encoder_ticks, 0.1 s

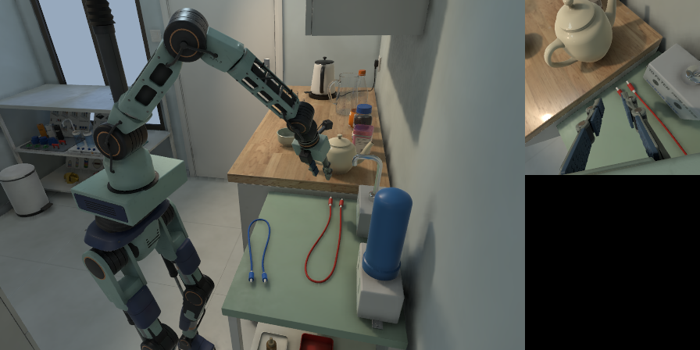R joints -6 38 24 101 25 26 -76, 521 341 154, 11 50 -86, 98 -21 0, 37. Torso joints 432. Camera 752 -616 716, -37 78 -50, 91 41 -4
1983,2485,2316,3201,2333,2347,1179,37,432

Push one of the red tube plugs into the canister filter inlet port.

2034,2608,2363,3101,2310,2386,1065,27,432
